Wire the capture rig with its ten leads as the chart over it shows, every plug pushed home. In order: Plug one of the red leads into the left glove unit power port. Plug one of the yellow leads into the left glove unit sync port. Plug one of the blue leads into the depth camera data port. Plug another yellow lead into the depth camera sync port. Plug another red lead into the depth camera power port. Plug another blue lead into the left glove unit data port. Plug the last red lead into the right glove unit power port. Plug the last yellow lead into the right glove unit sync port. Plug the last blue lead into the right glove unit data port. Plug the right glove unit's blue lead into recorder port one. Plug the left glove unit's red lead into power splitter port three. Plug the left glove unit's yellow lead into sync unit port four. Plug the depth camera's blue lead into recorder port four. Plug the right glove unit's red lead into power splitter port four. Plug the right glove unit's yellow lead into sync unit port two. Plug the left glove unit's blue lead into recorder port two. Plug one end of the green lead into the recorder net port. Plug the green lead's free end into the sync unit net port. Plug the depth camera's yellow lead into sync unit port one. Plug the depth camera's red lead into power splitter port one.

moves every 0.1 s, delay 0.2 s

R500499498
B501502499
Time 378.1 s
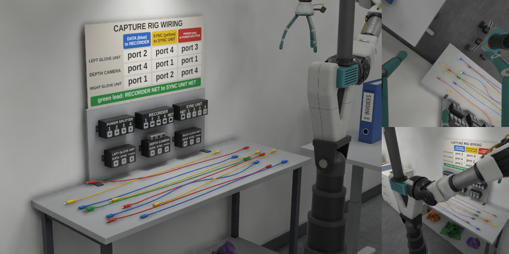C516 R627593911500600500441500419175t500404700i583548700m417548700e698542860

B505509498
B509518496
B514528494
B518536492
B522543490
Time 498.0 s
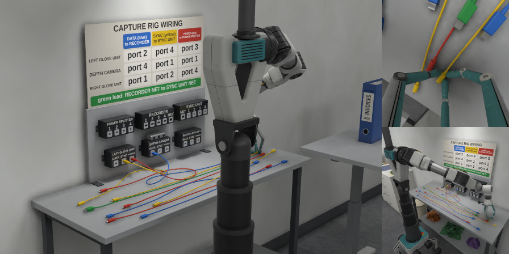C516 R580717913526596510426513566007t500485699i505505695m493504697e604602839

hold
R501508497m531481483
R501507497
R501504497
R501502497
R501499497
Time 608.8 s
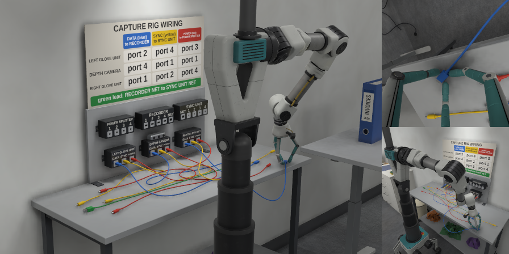C516 R608717878516595527401515504023t500480699i511507695m483510700e639575823

Ri513506507
Ri515507508
Ri517508509
Rt500504500i507502506m504497500
Ri505501505
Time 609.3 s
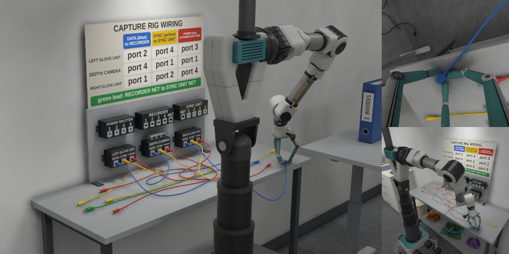C516 R608717877515595527401515504022t500480699i509506694m482510699e639575823

Rt500504500i504501504m504497500
R503506501t500499500i508504504m504498500
hold
Rm504498500
hold
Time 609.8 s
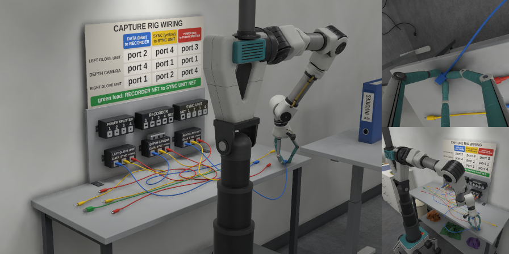C516 R608717878515595527401515504016t500481700i507505695m486508699e639575823

Rm503498501
hold
Rm503498501
Rt500502500i506504504m501499500
Rt500509497i497499501m510494496
Rt500517494i488493496m520488491
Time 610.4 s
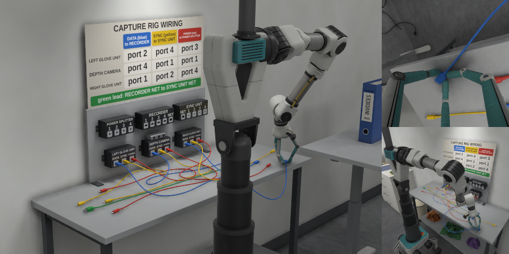C516 R608717878515595527401515504016t500480700i508504695m488507699e639575823

Rt500520492i483490493m526485488
Rt500519493m523486490
hold
R500503497i487490494
R500501497
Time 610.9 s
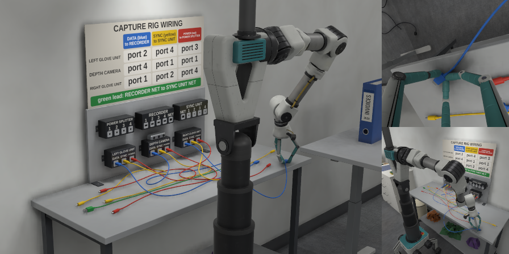C516 R609718879516595527401515504009t500484698i503505695m491506696e639575823

R500497497
R500493497
R500487498
R499481499t500515495i490491496m516487493
R499476499t500512497i494494498m512489495
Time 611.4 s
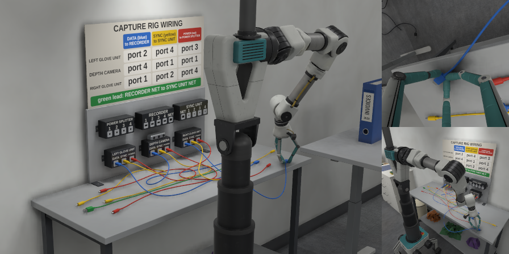C516 R609716878516595527401515504008t500484698i503505695m494507697e640574822

R500474498
R500473498
R500474498t500513496i492494496
R499478498
hold
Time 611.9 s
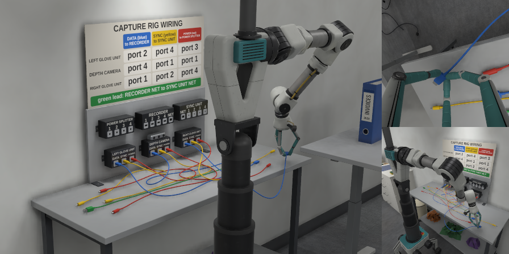C516 R609706878516595527401515504009t500483699i504505696m494507698e644568818

hold
hold
hold
hold
R490490496500498500500e502502498
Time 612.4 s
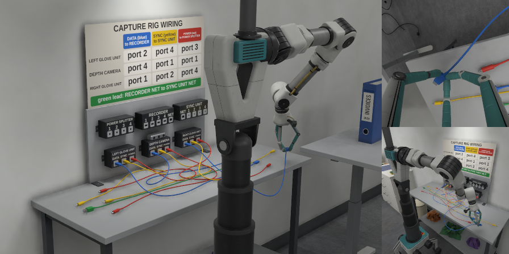C516 R609703878516595526401515504009t500483699i504505696m494507698e645567817

R479481492500495500500e503500496
R467473488500493500500e503498496
R460470484500492500500e501498498
R452469483500492500500e499502501
R447471481499492500500
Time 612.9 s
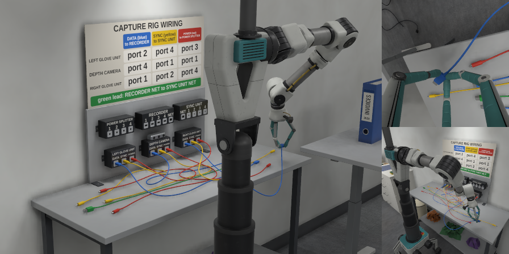C516 R599696875514595528401515497009t500483699i504505696m494507698e646566815

R445475480499489501500
R445480480499485501500
R444483480499484501500
R442484479499485501500
R440485478499486501500
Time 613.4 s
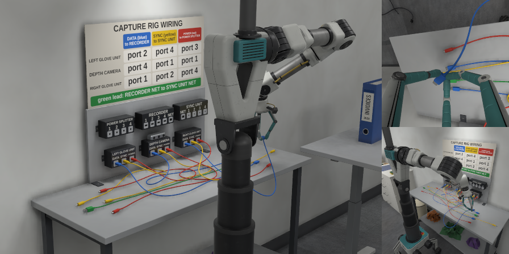C516 R579686868509595528403514482009t500483699i504505696m494507698e644567817

R439486479499487501500
R439486479499487501500
R440486478499487501500
R440486478499487501500
R440486478499487501500
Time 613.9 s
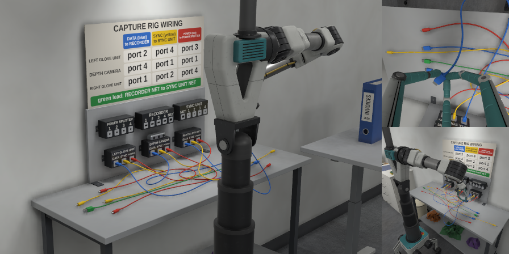C516 R550680858501596528409512460009t500483699i504505696m494507698e633576828

R440486479499487501500e463517523
R440486479499487501500e459514523
R440485479499486501500e456512522
R440485478499486501500e454513520
R440485478499487501500
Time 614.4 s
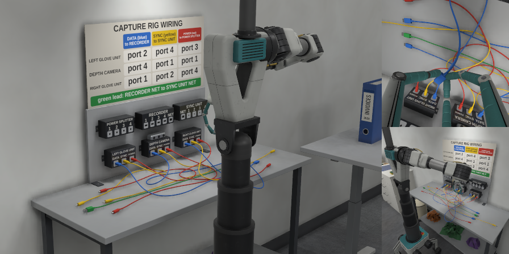C516 R523674848494596526419511443009t500483699i504505696m494507698e615584838

R440486478499487501500
R440486479499487501500
R440486479499487501500
R440486479500486501500
R440486480500485501500
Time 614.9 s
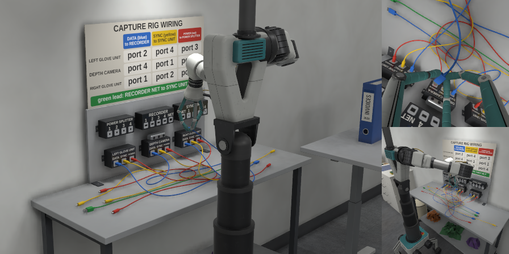C516 R499669840489597523430509429009t500483699i504505696m494507698e597589844

R444488483499486502500
R449491488499488502500e460498503
R455495495499492501500e464499501
R460499501e467499500
R469503506t500514495i493495497e477502499
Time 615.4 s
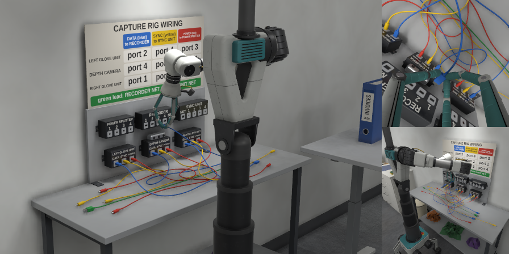C516 R473665833483597519446507416009t500483699i504505696m494507698e571591847

R479504509
R489503507
R496501503501500501500
hold
R500499498
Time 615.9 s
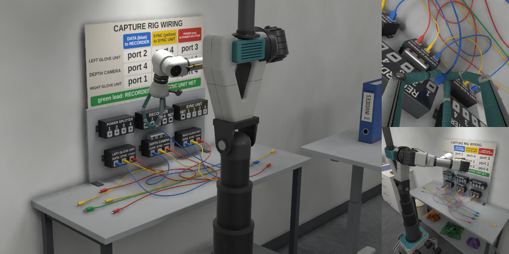C516 R464666836483597518447507415009t500484698i505505696m494508698e564591847

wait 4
R500499497
hold
hold
hold
R498499501499501500500
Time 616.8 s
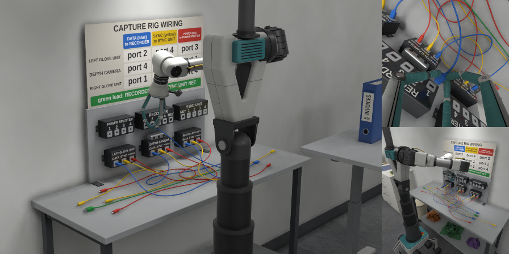C516 R464667836483597519447507415009t500484698i505505696m494508698e564592847

R497499503498501500500
R495499504498501500500
R495499504
R496499503
R497499502
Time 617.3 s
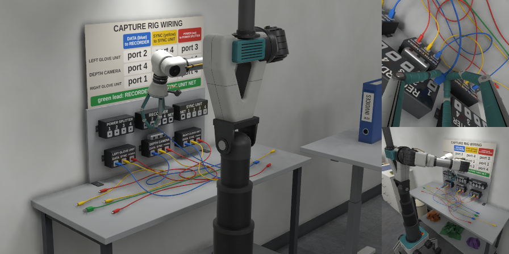C516 R462667837483597517447505416009t500484698i505505696m494508698e563592847

R497499502
R496499503
hold
Ri490493496m511486494
Rt500516495i486492494m513485493
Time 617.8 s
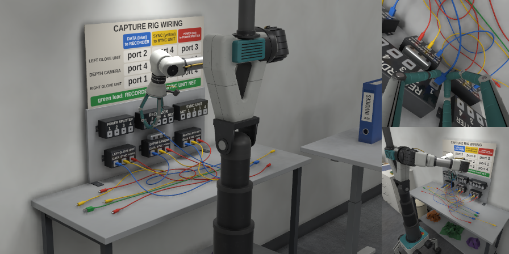C516 R461667838483597517447505416009t500484698i506505696m495508698e562592847

Rt500518494i483491493m515483491
Ri482490492m516483491
Rt500519493
R498498501i483490492
R496498502
R495497504
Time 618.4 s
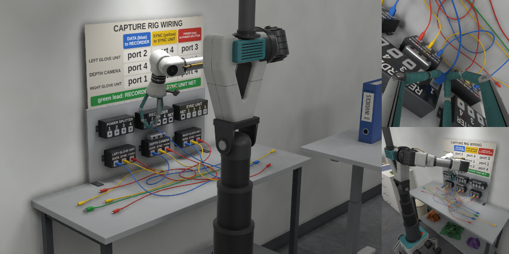C516 R461667838483597517447505416009t500484698i505505696m495508697e562592847

R493497505
R492496506
R492497506
R491496507t501518494i482491492m514482491
R490496507
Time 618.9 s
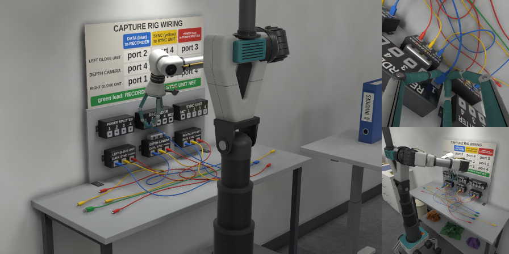C516 R460667839484597516446505416009t500484698i507505696m497508697e561591846

R491497506i480491491
Rt501518494i481491492m513481491
R495497503i482488492m516484490
R499498499
R501499497
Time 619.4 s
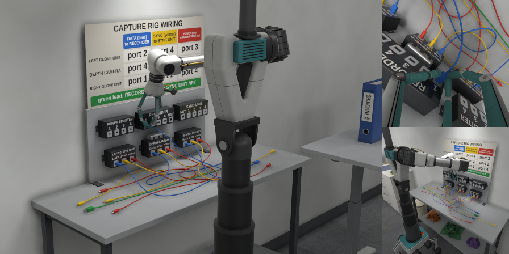C516 R459666840484597516446505416010t500484698i508506697m498508697e560591846

R501499497
hold
Ri484489492m517484490
hold
hold
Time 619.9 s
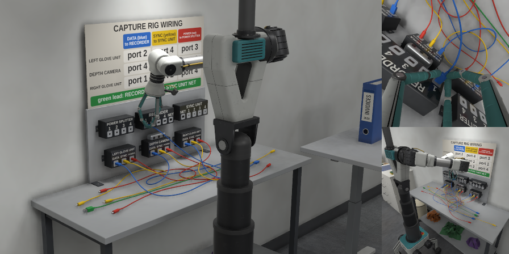C516 R459667840483597517446505416009t500484698i506505696m497508697e561592846

R501498498t500509497i492495497m509492496
R501498497t500501500i500500501m500500501
R502499496t500499500i501500500m499500500
R502499496t500499500i502500500m499500499
R503498496t500499500i502501500m499500499
R503496496t500498500i503501500m498501500
R504492495m498501500
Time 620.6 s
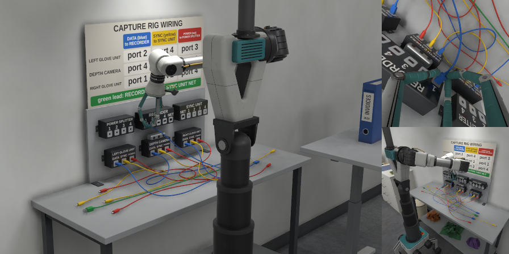C516 R460666839483597517447505416013t500481698i507506697m495509698e562592847

R505489494t500499500
R504491495t500501500i504502501m495501500
Ri506503502m492501501
R500497498t500500501i506503502m492500502
Rt500499501i504502502m494500502
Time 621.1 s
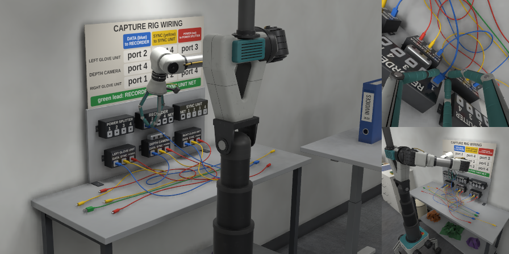C516 R462664838483597517447505416019t500480698i512508697m490511698e563591847

Ri503501501
Rm498500500
R503495494500498500500t500502499i498498499m503497499
R508487487500495500500t500509497i489493496m512492496
R508486477501491500500t500503499i497498499m503498499
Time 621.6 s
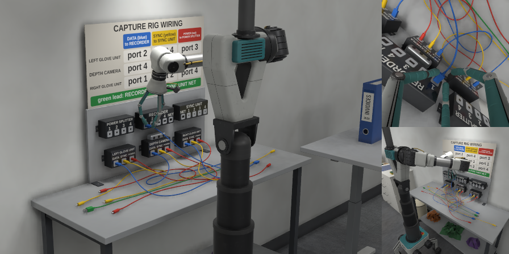C516 R462663837483597517447505415027t500480699i517510699m483510699e563590847

R503492469501487500500t500508498i490494497m510494497
R495502466501484500500t500496502i506503502m493504502
R489509469501481500500i506503502
R486514471501479500500t500494502
R483518471501477500500i502502501e487507497
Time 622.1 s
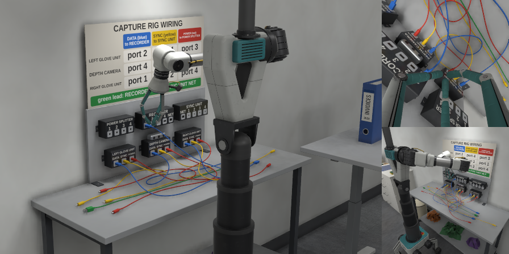C516 R463661827480597515462506408014t500485698i512506698m489506698e564590847

R479522467501477500500e482508496
R476525465502477500500
R475527463502477501500
R475527462501477501500
R475527463501477501500
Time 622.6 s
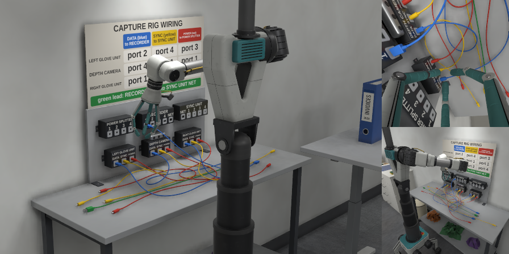C516 R453672812476597509498508400024t500482699i516510699m484509699e553595844

R475527463501477500500
R475527463502476501500
R475526464502477501500
R477524468502477501500
R479522472501477500500
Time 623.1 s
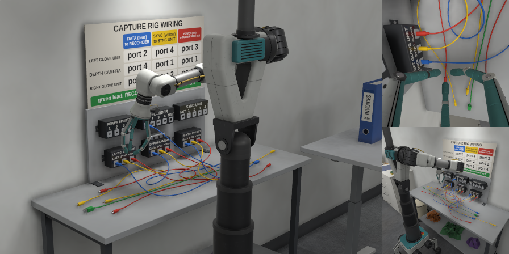C516 R442684796474596501532510406024t500482699i516510699m484509699e540601839

R478522477501478500500
R476524479501479501500
R471527483501481501500
R467529490501483501500
R467528497501485501500
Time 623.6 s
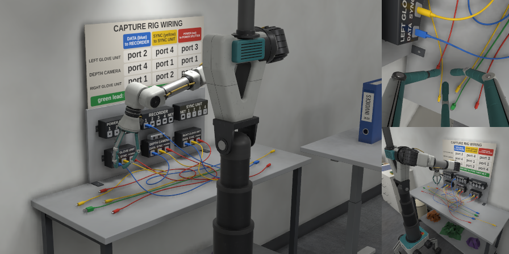C516 R433693786474596495558512420024t500482699i516510699m484509699e531604834

R472524503501487501500
R480516504501491501500
R490508503
hold
hold
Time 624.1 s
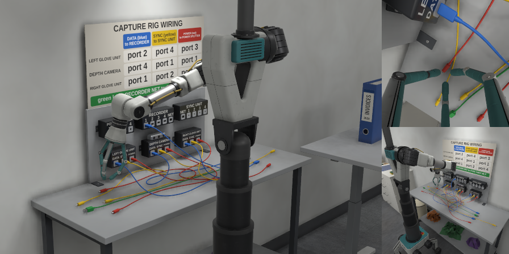C516 R421704786475596491573513433024t500482699i516510699m484509699e520607825

R500499499
hold
R498499497
R492500491500501500500
R485500484500503500500
R481500480501504499500
R481499480e479500483
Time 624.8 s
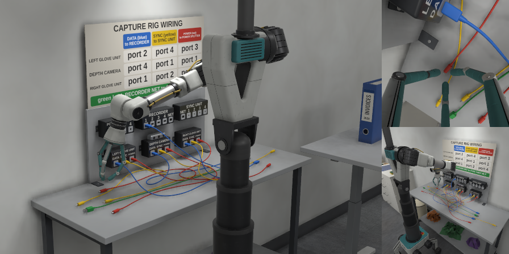C516 R420704785474596491573513433024t500482699i516510699m484509699e520607825

R487499486501502500500e486499489
hold
R499499497
hold
hold
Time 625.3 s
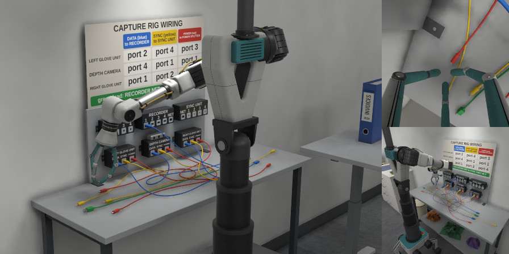C516 R413705779475597493571513430024t500482699i516510699m484509699e513608819

hold
R509504506500501500500
R517509512
R512514508
R501517499
